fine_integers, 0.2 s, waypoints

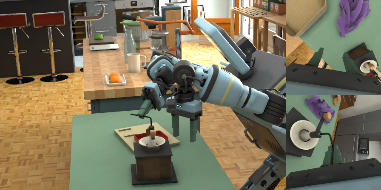R 635 18 1021, 73 47 -50, 41 27 87, 4. L 612 330 1042, 1 0 -100, 40 -92 0, 60. Base. Camera 1257 1610 1626, -35 -89 -30, -92 38 -4
63525,1844,102050,11260,20801,12007,445,61245,32971,104158,30755,6337,127,5954,0,0,0

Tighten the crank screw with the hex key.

62991,1830,101662,12122,20108,11409,0,61256,32991,104169,30752,6336,127,5954,4,4,2
